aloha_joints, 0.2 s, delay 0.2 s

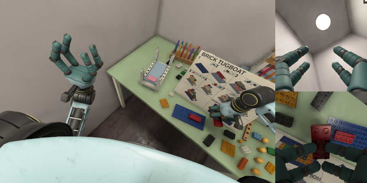R joints 7 65 -20 115 62 -91 -62, 386 -350 108, 0 -1 -100, -4 100 -1, 12, tips 19 -14 108, 19 14 109, -19 8 106, -19 -9 106. L joints -28 5 7 137 -9 64 98, 294 214 490, 14 -27 95, -2 -96 -27, 46, tips 19 31 131, 19 -31 131, -19 -31 131, -19 31 131. Torso joints 730. Base. Head 14 59. Camera 116 16 656, 50 13 -86, 25 -97 0
[-0.489, 0.091, 0.125, 2.391, -0.163, 1.115, 1.716, 0.41, 0.019, 0.031, 0.131, 0.019, -0.031, 0.131, -0.019, -0.031, 0.131, -0.019, 0.031, 0.131, 0.125, 1.138, -0.345, 2.003, 1.089, -1.584, -1.075, 0.11, 0.019, -0.014, 0.108, 0.019, 0.014, 0.109, -0.019, 0.008, 0.106, -0.019, -0.009, 0.106, 0.730, 0.000, 0.000, 0.000, 0.248, 1.031]

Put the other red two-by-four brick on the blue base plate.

[-0.489, 0.091, 0.125, 2.391, -0.162, 1.115, 1.716, 0.42, 0.019, 0.032, 0.130, 0.019, -0.032, 0.131, -0.019, -0.032, 0.131, -0.019, 0.031, 0.132, 0.406, 0.898, -0.691, 1.997, 0.942, -1.665, -1.711, 0.00, 0.019, -0.011, 0.106, 0.019, 0.009, 0.105, -0.019, 0.008, 0.106, -0.019, -0.008, 0.106, 0.730, 0.000, 0.000, 0.000, 0.248, 1.031]
